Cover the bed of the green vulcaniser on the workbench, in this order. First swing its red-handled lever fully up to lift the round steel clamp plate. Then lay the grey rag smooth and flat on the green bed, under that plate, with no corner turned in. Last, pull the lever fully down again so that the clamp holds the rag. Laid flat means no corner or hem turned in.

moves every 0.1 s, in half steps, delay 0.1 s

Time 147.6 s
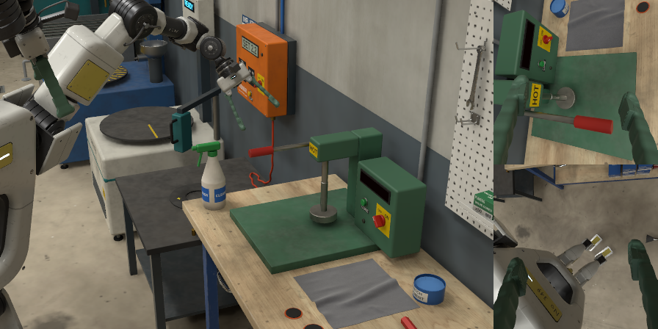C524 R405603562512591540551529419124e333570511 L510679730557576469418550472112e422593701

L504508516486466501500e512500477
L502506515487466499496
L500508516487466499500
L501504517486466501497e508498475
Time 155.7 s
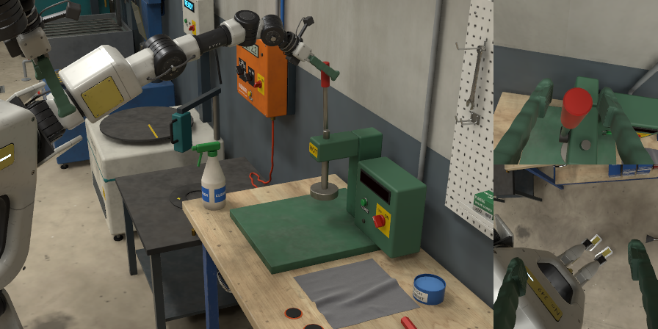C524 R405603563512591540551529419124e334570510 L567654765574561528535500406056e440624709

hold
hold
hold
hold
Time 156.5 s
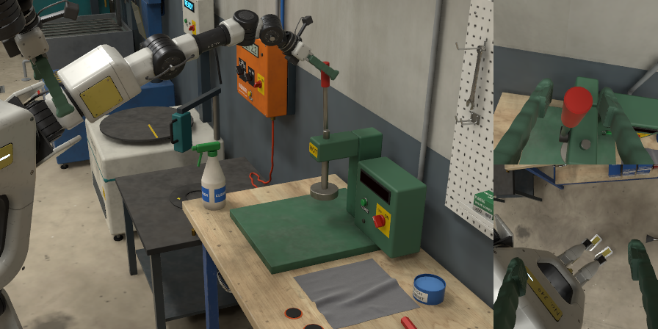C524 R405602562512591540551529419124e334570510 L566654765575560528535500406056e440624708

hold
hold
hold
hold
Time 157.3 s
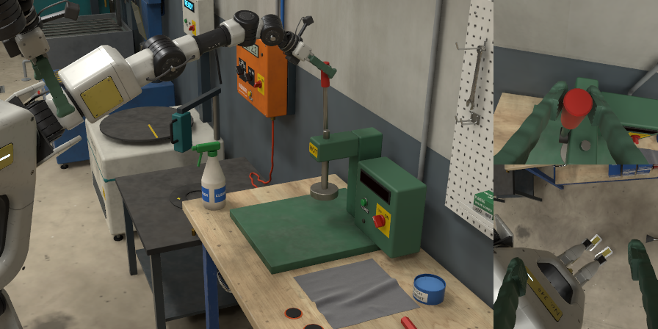C524 R405603562512591540551529419124e334570510 L567654765575560528535500406021e440625709

L522500506502500492500
L522500506
L513500505500500496491e502520508
L506502501499500497539e499498502
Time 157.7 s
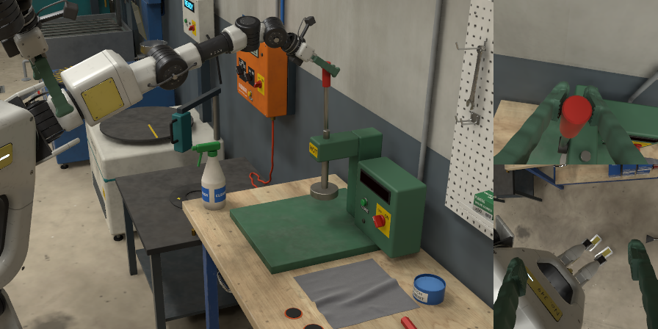C524 R405602562512591540551529419124e333570510 L570654767577557529535500406016e442632711

hold
hold
hold
hold
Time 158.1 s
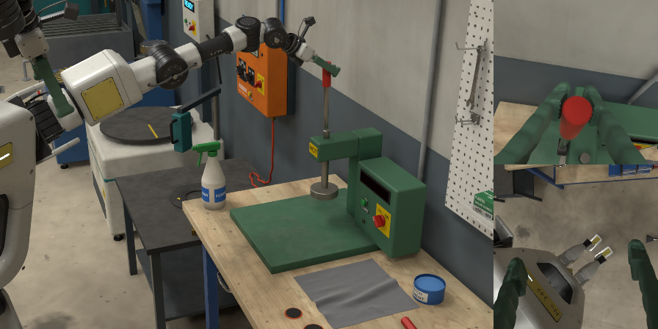C524 R405603562512591540551529419124e333570511 L570654767578556529535500406015e441632711

hold
hold
hold
hold
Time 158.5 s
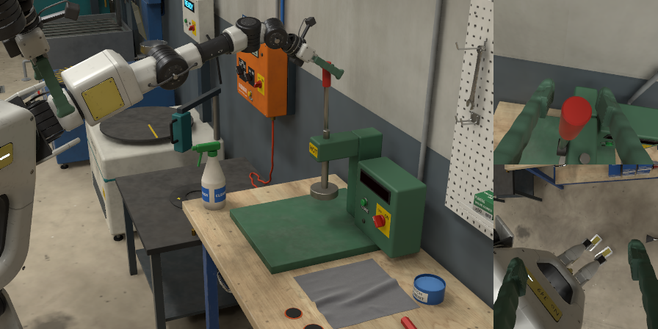C524 R405603562512591540551529419124e333570511 L571654767578556529535500406055e441632711

hold
L500500500
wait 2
L494500494e497460482
L483498493e493430468
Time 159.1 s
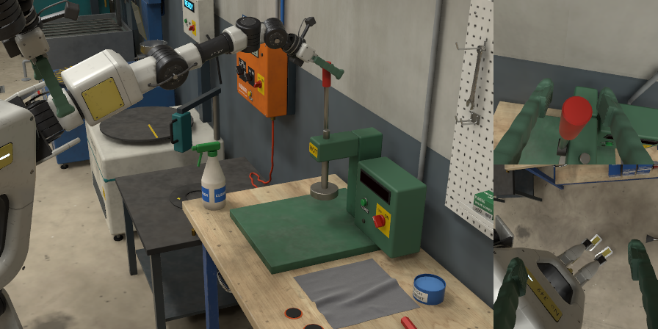C524 R405603562512591540551529419124e333570511 L571654767578556529535500406056e441632711

L472494488
L461494484502500501500
L454496484e491430437
L453498481499502502500e494450440
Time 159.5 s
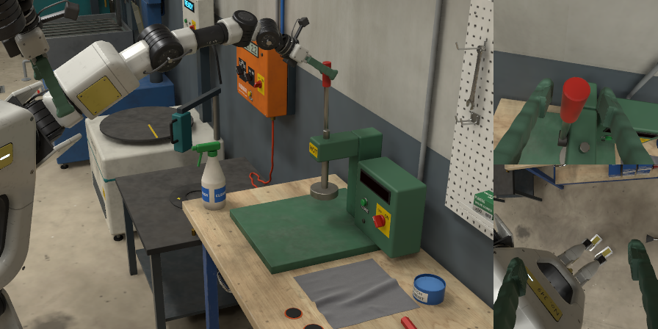C524 R405603562512591540551529419124e334570511 L564653764578556529535500406056e439615701

L452514467498506503500e495456439
L457534451500508504496e490456438
L468552437500512507500e499474446
L481566426501518510492e507496457
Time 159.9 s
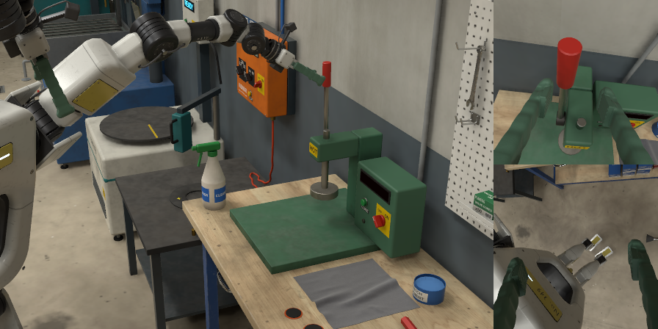C524 R405603562512591540551529419124e334570511 L555657755579557525530500405055e438604687

L488578423501520510500
L491576425500520507497
L488580426499518509500
L488576426499518509497
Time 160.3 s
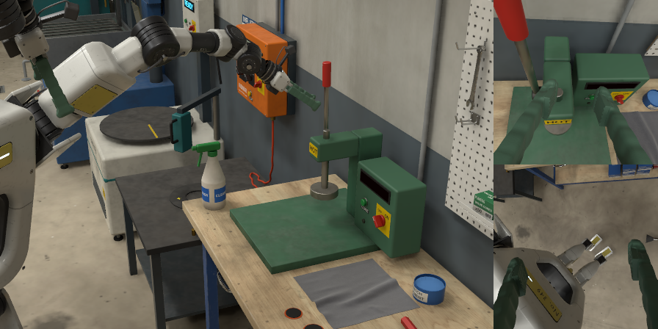C524 R405603562512591540551529419124e333570511 L552674739578561515516503401045e440605677

L489574421499520509500
L488574423500520507497e514518480
L488574423500520507500
L488574426499520509497
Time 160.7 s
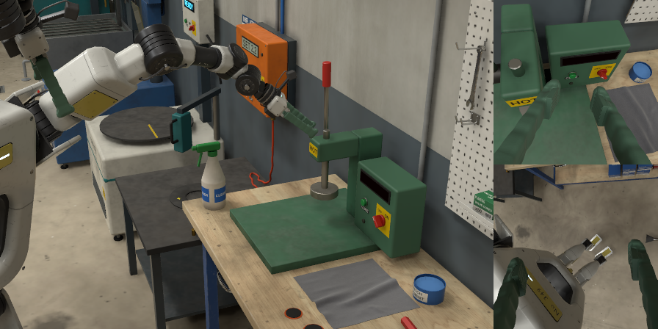C524 R405603562512591540551529419124e333570511 L550690722576565504502503400039e443609671

L488572426498520508500
L487576425499520506497
L487578425500520507500
L489574424500520507497
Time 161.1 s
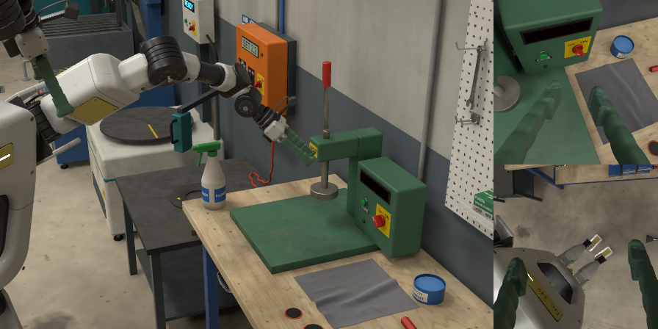C524 R405602562512591540551529419124e334570510 L547706705572569493487503401033e446615665

L488574423499520509500e513534482
L487574425499518509496e513534482
L488574426500518507500e512538479
L486576426500520507500
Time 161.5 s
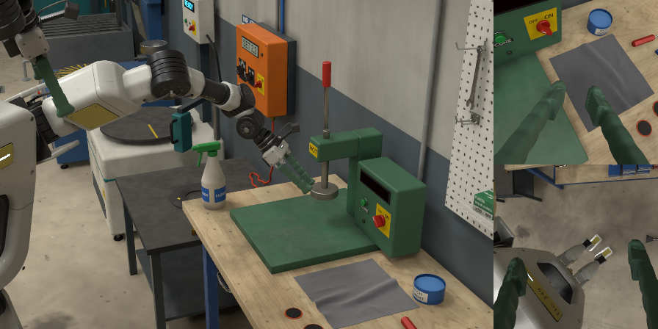C524 R405603562512591540551529419124e333570511 L545722689566573483473502404026e449622660

L489568428499520506500e511552469
L488564437500516507497e512558463
L493546454500512504500
L495526469499508502500
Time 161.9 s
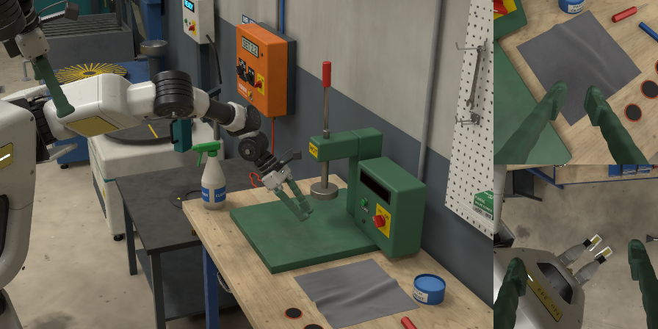C524 R405603562512591540551529419124e334570511 L543737674559576475461500408023e452634653

L495512488
hold
hold
L502500501
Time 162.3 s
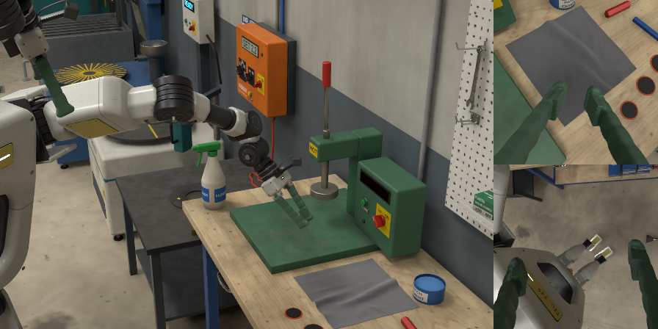C524 R405602562512591540551529419124e333570510 L542739672559576473459500409023e453636652

R503502499 L503504499
R507512497501500503500e511510493 L500516500501500503500e505522487
R520534491501500505500e532530482 L496534502e515546471
R540568480506500510500e556556468 L496552500501500503500e524564463
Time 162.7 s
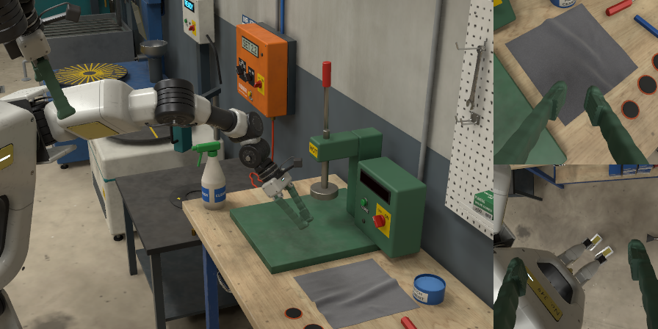C524 R406604562511591540551530419124e334571510 L542742672558577473458500409023e453638651

R555596474508500514500e569572466 L501556498e528572461
R559614472509500517500e570576472 L507554497500500500500e524576463
R551612477507500516500e561572480 L503548499e520572470
R535592484505500512500e551568481 L499540502e518562478
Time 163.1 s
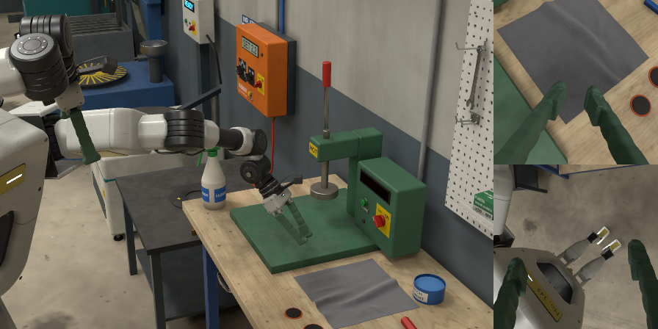C524 R418627556500589545546540421124e349585504 L542755672556578474459500409023e459654643

R522578490504500509500e541562482 L499534502e515556483
R521576489505500508500e534560485 L499534502e514556485
R523576488505500508500e535564484 L501538498e514556485
R523572488503500507500e535566481 L504536498e511556486
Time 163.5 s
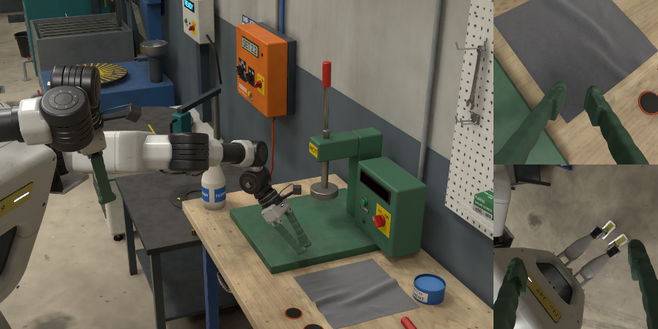C524 R424645554493588548543546422124e358600501 L541763672557578474459500409023e462667638

R522570490503500507500e532566482 L503536499499500497500e511558486
R516568493503500507500e530564485 L500534500e509558489
R513566494503500506500e526560488 L500534500e508558491
R513564494501500505500e522556490 L500534500e508558491
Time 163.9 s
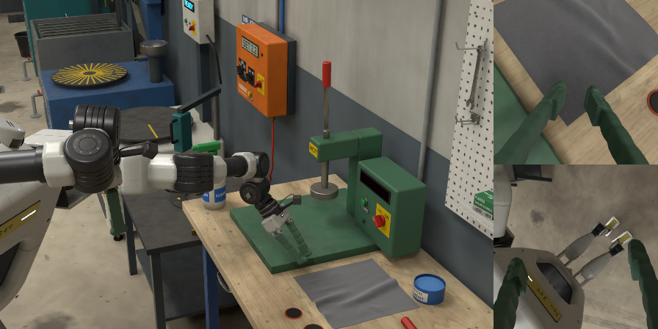C524 R428660552489586550541550424124e366614497 L542771672558577474459500409023e465680635

R513558494501500505500e523560485 L501532498e508558491
R509542496502500504500e519560479 L503524499498500499500e507552492
R504522498e510536487 L503510499e503538495
Re502510497 Le501518498
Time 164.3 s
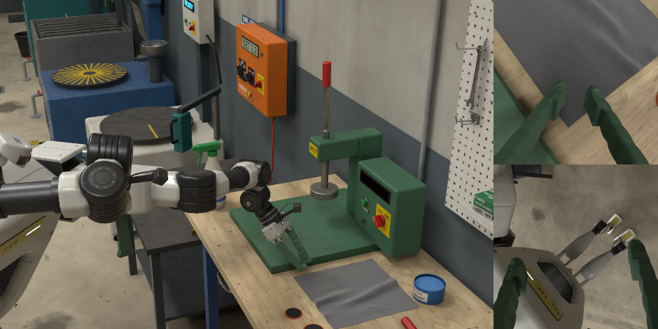C524 R431671551486585551539552424124e370627494 L542777672558577474459500409023e466692633

hold
hold
hold
hold
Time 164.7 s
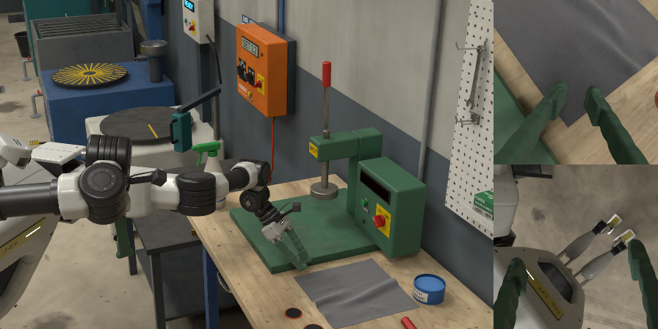C524 R430671551486585551539552424124e371628493 L542776672558577473459500409023e466694632

L500504500
L502508501
L502510501501502498500e501498505
L502512501e502492508
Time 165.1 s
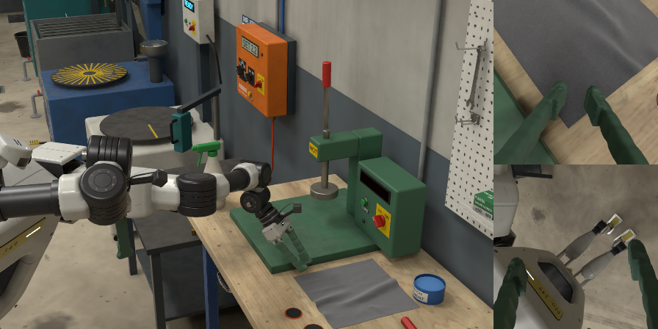C524 R430671551486585551539552424124e371628493 L543778672558577473459500409023e466694632

L502512501e501496505
L503512502e502498508
L504510500e501494505
L502512501e501496505
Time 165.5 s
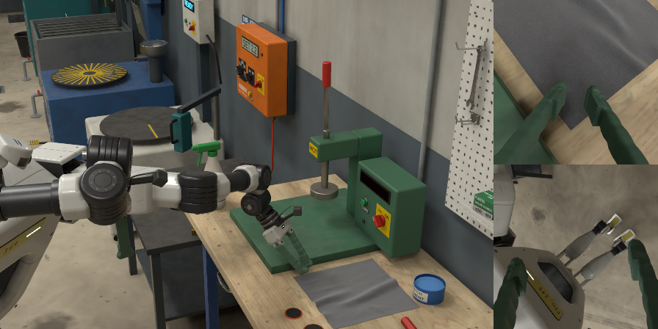C524 R430671551486585551539552424124e371628493 L543780672558577473458500409023e467693634

L502512501e501496505
L502512501e501494505
L502510501e501492505
L500508500e501496505
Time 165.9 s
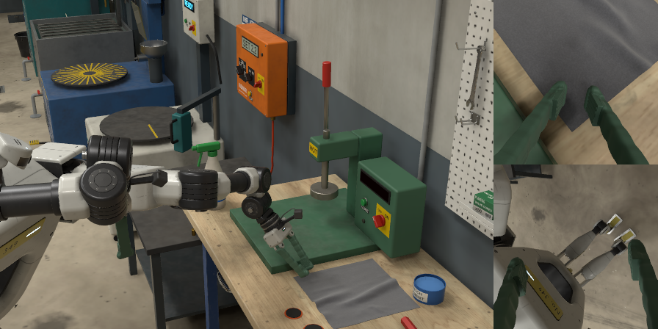C524 R430671551486585551539552424124e371628493 L544783672558577473458500409023e467692635

L500510500
L500510500
L500508500
L500508500
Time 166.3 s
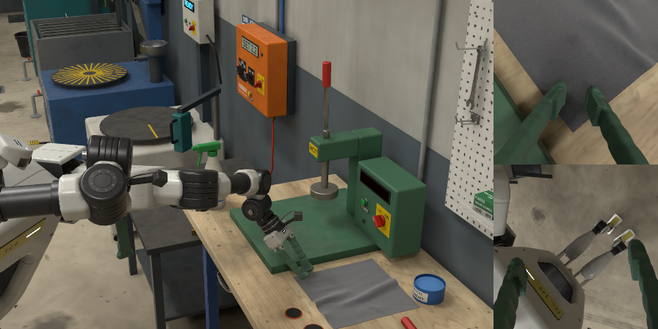C524 R430671551486585551539552424124e371628493 L544784672558577473458500409023e467692636

L500508500
L500510500
L500510500
L500508500
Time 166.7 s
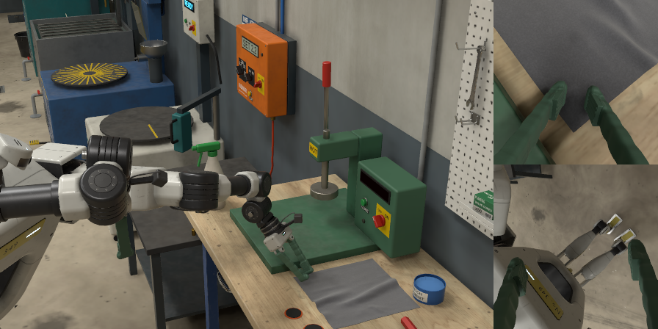C524 R430671551486585551539552424124e371628493 L544786672558577473458500409023e467694636

L500506500
L500506500
hold
L500500500
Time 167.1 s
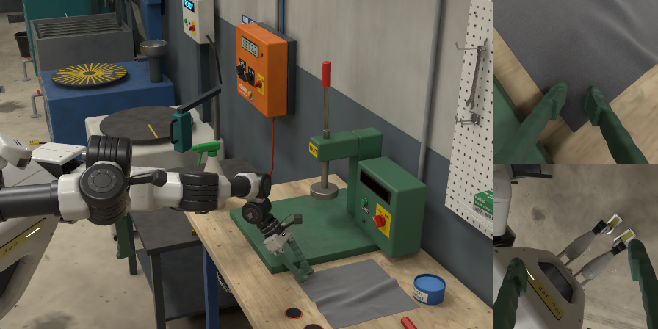C524 R430671551486585551539552424124e371628493 L544787672559576473458500409023e467694636

hold
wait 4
L500504500
L500506500
hold
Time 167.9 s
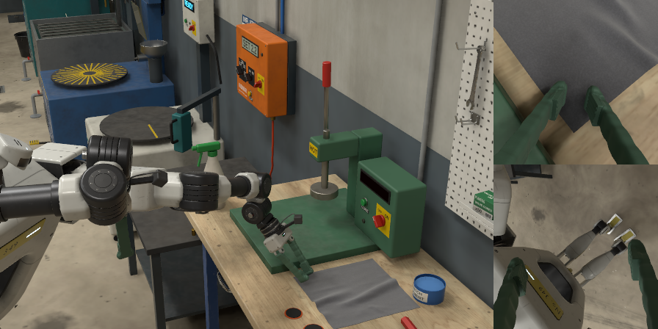C524 R430671551486585551539552424124e371628493 L544787672559577473458500409023e467694636

hold
L500506500500500500490
L500506500500500500490
L500506500500500500490
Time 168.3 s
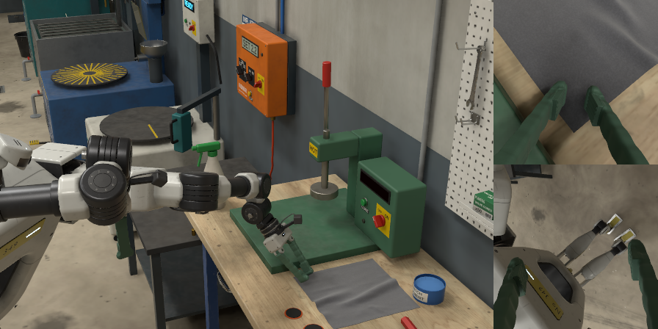C524 R430671551486585551539552424124e371628493 L544787672559576473458501409021e467694636

L500506500500500500491
L500506500500500500493
L500506500500500500494
L500504500500500500495
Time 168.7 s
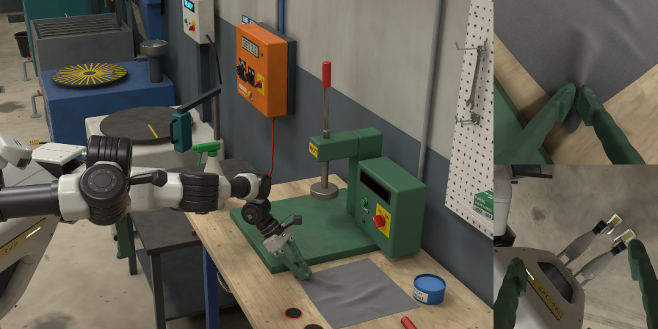C524 R430671551486585551539552424124e371628493 L544787672559576473458501409002e467695636

hold
hold
hold
hold
